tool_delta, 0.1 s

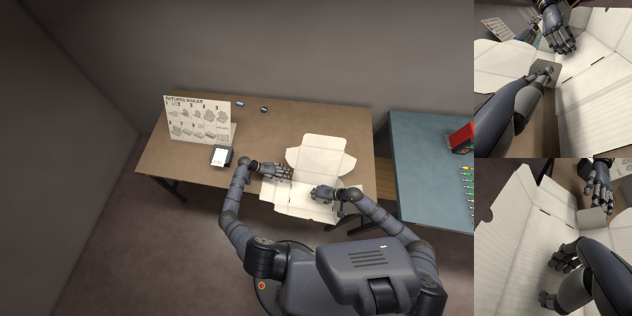R 331 1165 316, 2 100 -1, -88 2 48, 42, tips 15 18 124, 21 73 125, 4 75 125, -13 77 122, -28 78 109. L 95 1164 456, 32 95 -3, -94 32 10, 28, tips 55 -104 75, 27 -142 99, 3 -151 104, -17 -142 101, -40 -123 85. Base. Camera 2022, -9 89 45, 99 10 0

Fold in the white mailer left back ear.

R501496513504500500507t500500500i500508501m500505502r500500500 L510479504501496489499t500500500i501500499m500498498r499497496l500500500 B500500500
